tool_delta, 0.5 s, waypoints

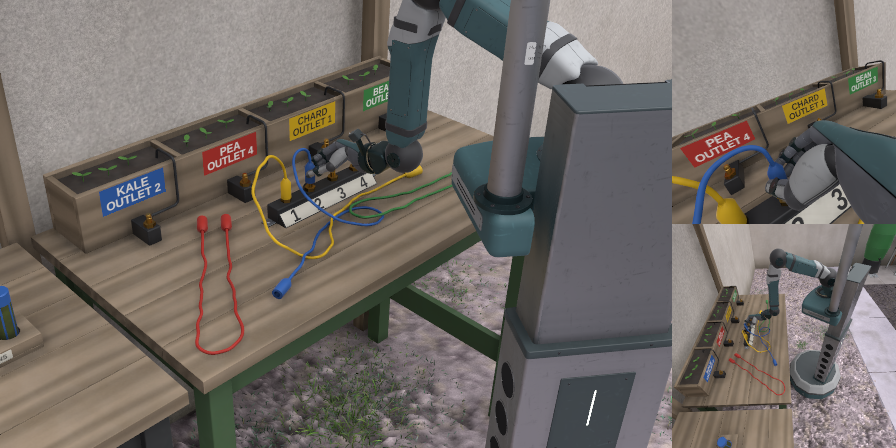R -42 847 1569, -85 52 -3, -3 0 100, 15, tips 17 29 124, 21 60 125, 4 59 124. Base. Camera 1783, 1 53 85, 100 -1 0

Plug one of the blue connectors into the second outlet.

R479487513504500507485t504540480i498473486m501487493 B500500500
